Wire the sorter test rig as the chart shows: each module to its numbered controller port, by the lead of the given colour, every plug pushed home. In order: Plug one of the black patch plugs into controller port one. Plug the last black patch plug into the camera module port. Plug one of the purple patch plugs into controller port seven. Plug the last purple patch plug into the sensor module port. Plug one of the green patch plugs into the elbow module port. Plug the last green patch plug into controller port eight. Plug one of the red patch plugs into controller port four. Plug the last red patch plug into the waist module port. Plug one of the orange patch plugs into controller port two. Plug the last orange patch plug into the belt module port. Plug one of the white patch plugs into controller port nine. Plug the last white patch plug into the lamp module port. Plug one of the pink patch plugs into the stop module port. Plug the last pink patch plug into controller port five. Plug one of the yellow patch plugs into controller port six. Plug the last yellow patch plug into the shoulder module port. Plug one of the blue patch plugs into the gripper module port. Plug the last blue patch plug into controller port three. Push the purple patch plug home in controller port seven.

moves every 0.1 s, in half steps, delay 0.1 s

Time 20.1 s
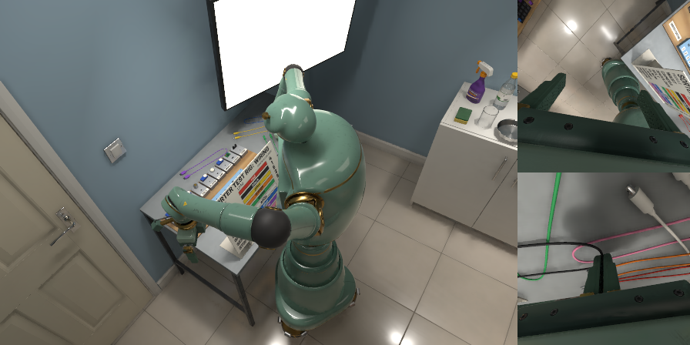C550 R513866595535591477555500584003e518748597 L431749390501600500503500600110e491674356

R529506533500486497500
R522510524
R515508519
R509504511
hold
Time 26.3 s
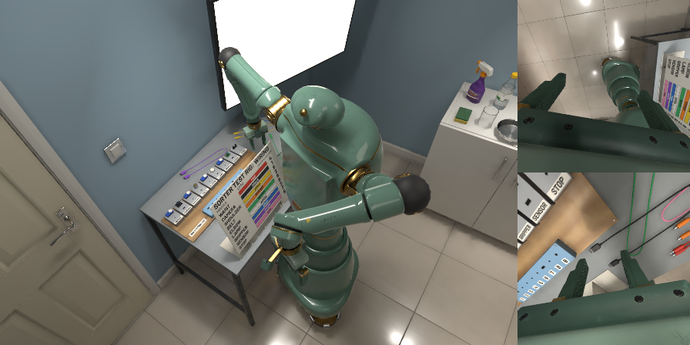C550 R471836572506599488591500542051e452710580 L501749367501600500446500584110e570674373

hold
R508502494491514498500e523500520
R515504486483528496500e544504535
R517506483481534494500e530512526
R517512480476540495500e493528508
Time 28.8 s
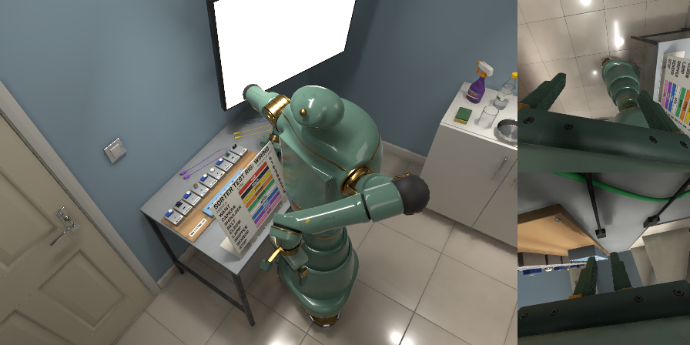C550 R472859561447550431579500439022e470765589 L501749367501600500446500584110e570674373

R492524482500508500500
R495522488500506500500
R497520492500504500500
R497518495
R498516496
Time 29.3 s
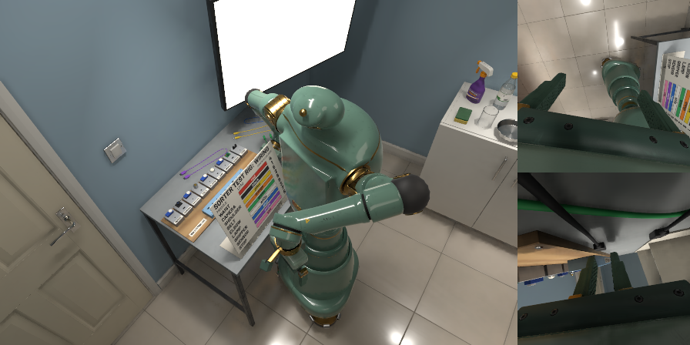C550 R470865557443550435575499434022e472771587 L501749367501600500446500584110e570674373

R498516499
R500514500
R500508500
hold
hold
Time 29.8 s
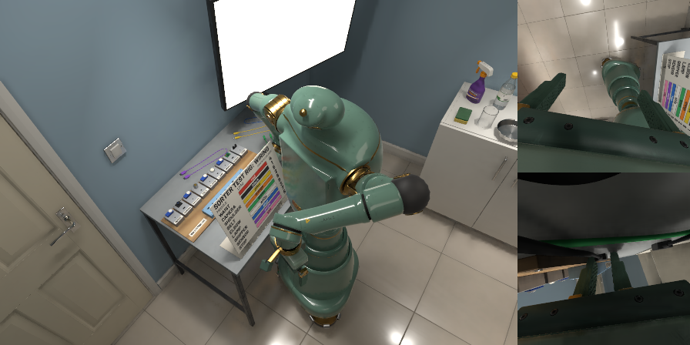C550 R470868556443550435575499434021e473774586 L501749367501600500446500584110e570674373

hold
R500506500
R500508500
R500510500
hold
hold
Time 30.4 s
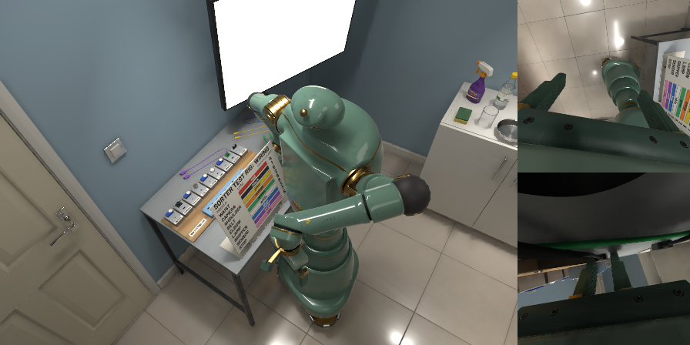C550 R470868556443549434575499434021e474774586 L501749367501600500446500584110e570674373

R500510500503500500479
hold
hold
hold
hold
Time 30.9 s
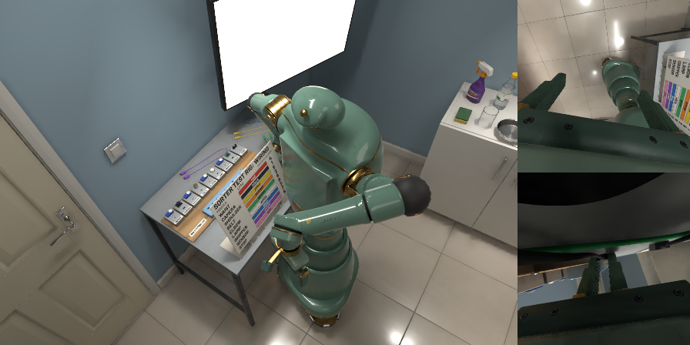C550 R471868556443548434575499434015e474775586 L501749367501600501446500584110e570674373

hold
hold
R497480503
R502450501505498497500
R507416498515486489500
R510396498524472481500
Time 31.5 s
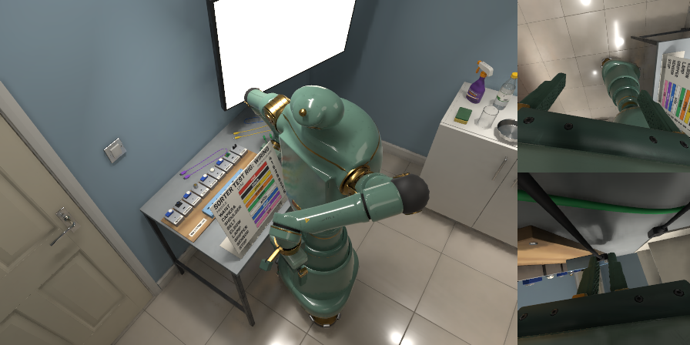C550 R470864556443551435575500434015e471769588 L501749367501600500446500584110e570674373

R506392500534462476500
R497400503538458475500
R476418503541456477500
R453436502544456480500
R435462502548456484500
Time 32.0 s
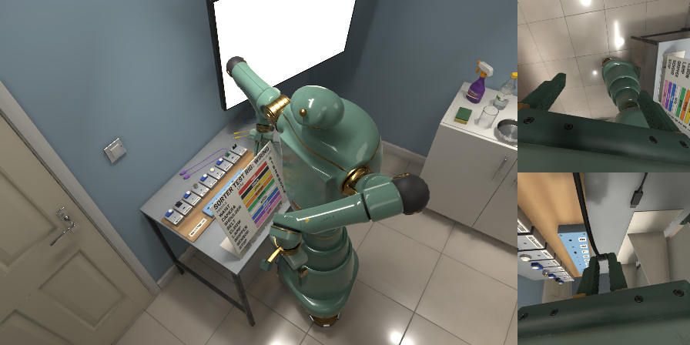C550 R468837557479581445594500465015e457727588 L501749367501600500446500584110e570674373

R431482503547458488500
R455492503529474494500
R483496504
hold
R502498501500500500500
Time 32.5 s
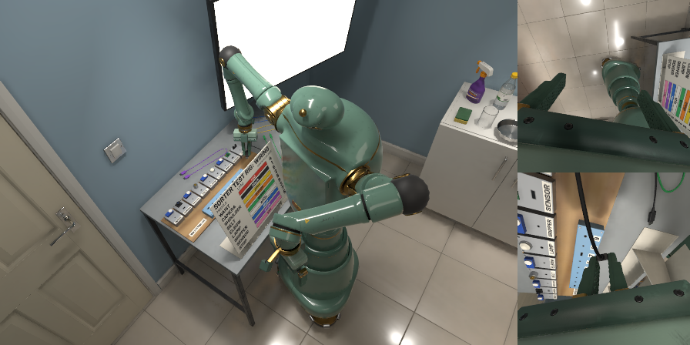C550 R456833557496594466599500488015e454709580 L501749367501600500446500584110e570674373

hold
hold
B499501505
B498506518
B496512535
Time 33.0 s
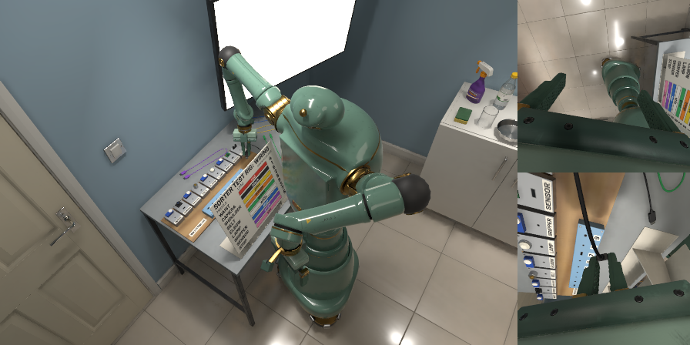C550 R456833556497594466599500490015e453709579 L502749367501600500445500584110e571674373

B494518550
B493521560
B493522564
B493521561
B494518551
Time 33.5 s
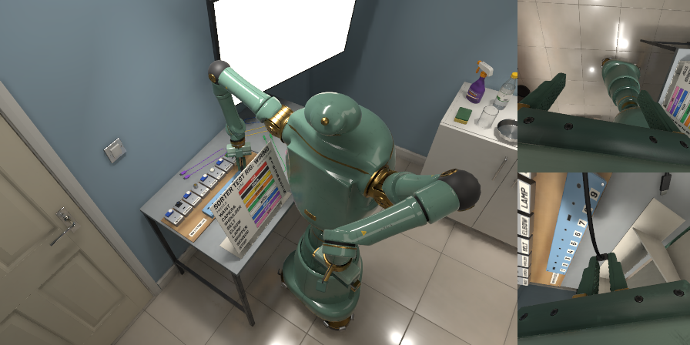C550 R451833531504594466600500510015e444709556 L534749354501600501430500571110e597674375

B495513537
B498506518
hold
hold
hold
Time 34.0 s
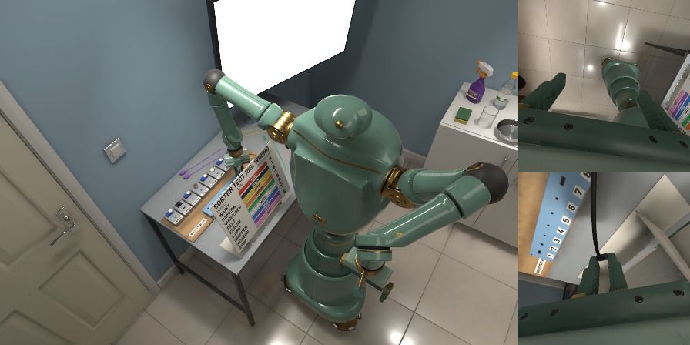C550 R450833520507594467598500518015e440709541 L549749351501600501424500565110e613674378

hold
R480498496513488503500
R457498492526476507500e519492521
R444498488533470508500e527502539
R432496486538466514500e515518532
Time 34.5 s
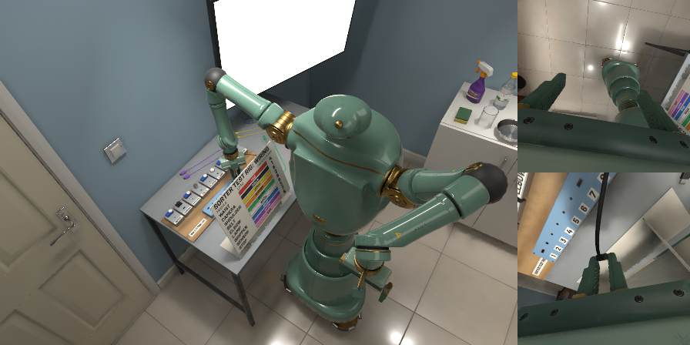C550 R446833519507597476596500527015e442708542 L549749351501600501424500565110e613674378

R418494484544460520500
R405492481546456527500
R398492477543456530500
R392492472541456533500
R390498468536458534500
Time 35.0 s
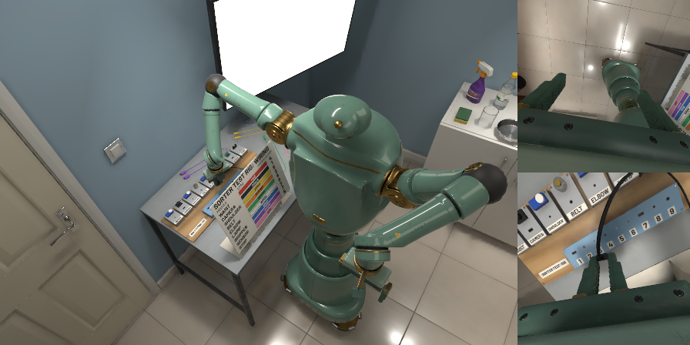C550 R421832513487598516578500563015e440717545 L549749351501600501424500565110e613674378

R408524460529464531500
R432554454522470527500
R472572459514482517500
R506576471
R523564480
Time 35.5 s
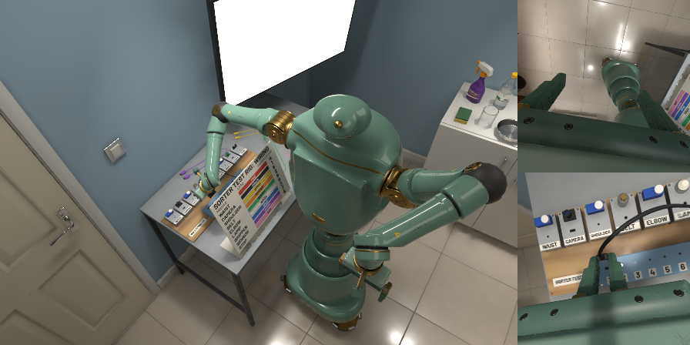C550 R404843503462588529559499580015e440752546 L548749351501600501424500565110e613674378

R522550487
R514528493
hold
hold
hold
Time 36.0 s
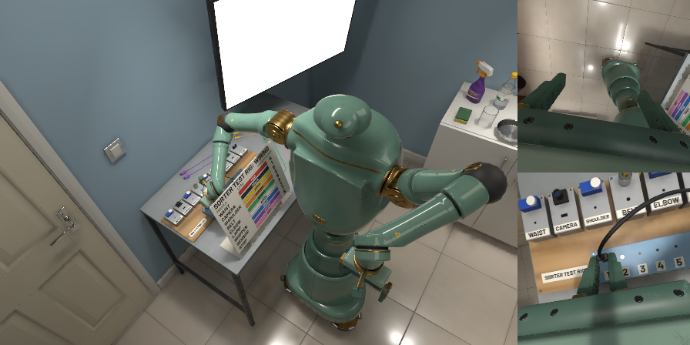C550 R407852500461587529559500581015e443765544 L549749351501600501424500565110e613674378

hold
R503514497498502499500
R504528495497502500500
R505526497
R503516500
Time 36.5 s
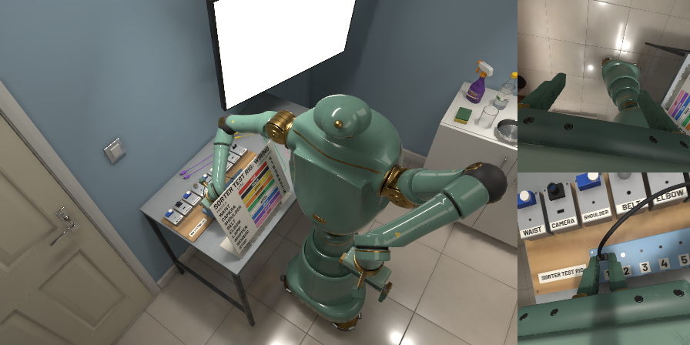C550 R408855500461588528560501580015e444767544 L549749351501600501424500565110e613674378

R500512500
R500514500
R500514500
R500512500
R502510501
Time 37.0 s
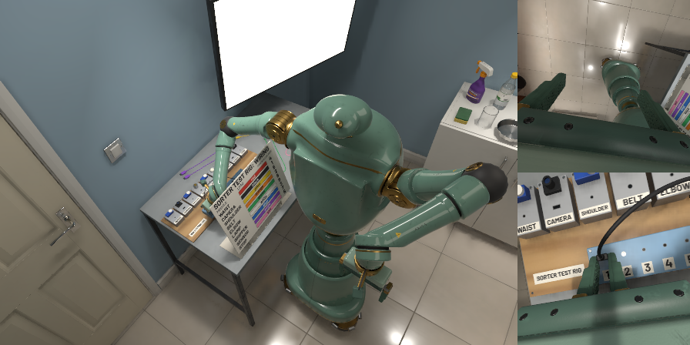C550 R408858500461587528560501580015e445770543 L549749351501600501424500565110e613674378

hold
hold
R500512500
R500514500
R500514500
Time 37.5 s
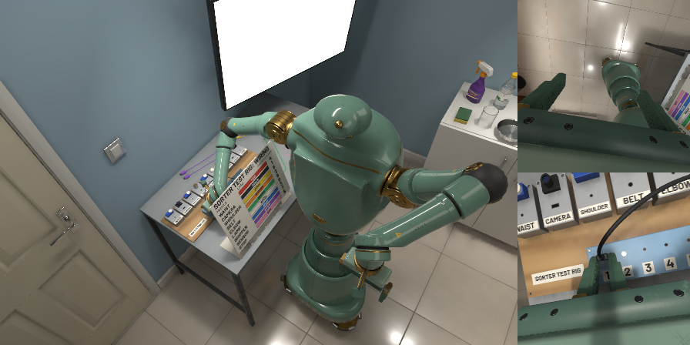C550 R408859500461587528560501580015e446771542 L549749351501600501424500565110e613674378

R500516503
R500518503
hold
hold
R500510503
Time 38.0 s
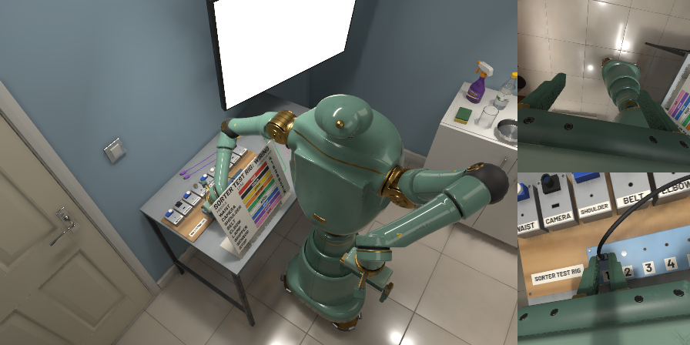C550 R408860500460587529560501580015e446772542 L549749351500600501424500565110e613674378

R502502501498500496517
hold
hold
R500498500
R500496500
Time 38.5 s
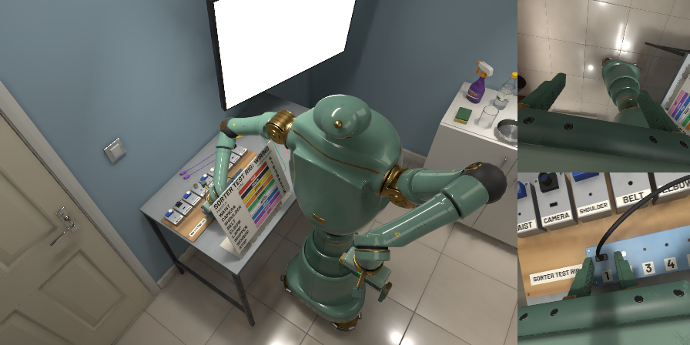C550 R408860500461588528560500580032e446771542 L549749351501600501424500565110e613674378

R500488500
R500478500
R499462502
R497444503500500500540
R487418512500500500540
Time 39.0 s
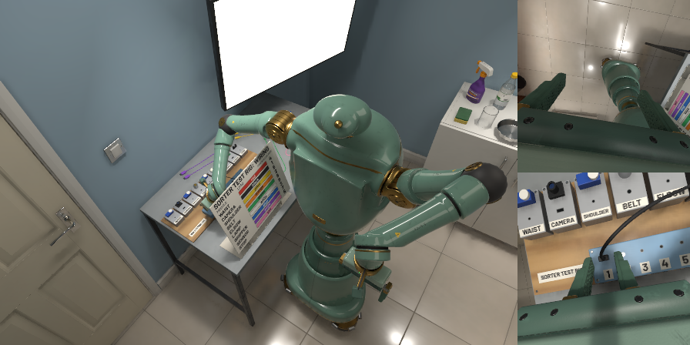C550 R408854500461588528560501580032e445768544 L549749351501600501424500565110e613674378

R474402515498500496540
R470406492491496486538
R472422468484494478500
R482452471487496481500
R492482488
